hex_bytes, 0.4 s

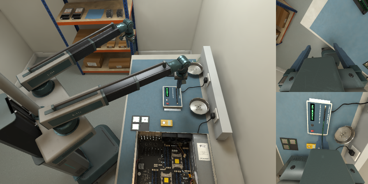R 210 958 696, 0 100 0, 100 0 -7, 2. L -135 958 1126, 0 100 0, 65 0 -76, 80. Camera 1984, -7 82 57, 100 8 0

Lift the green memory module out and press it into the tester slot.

A24875808800800800FEF8007FE804800800800000
